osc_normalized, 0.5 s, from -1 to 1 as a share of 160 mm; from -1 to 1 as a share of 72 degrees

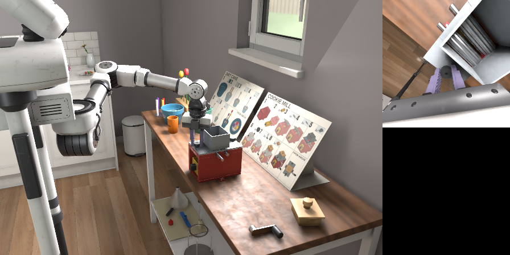R 686 108 148, -1 0 -100, 81 -59 -1, 25. Base. Camera 221 -988 716, 34 86 -39, 93 -38 -1

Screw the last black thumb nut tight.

[0.002, -0.001, -0.001, -0.008, 0.004, -0.780, 1.00, 0.000, 0.000, 0.000]
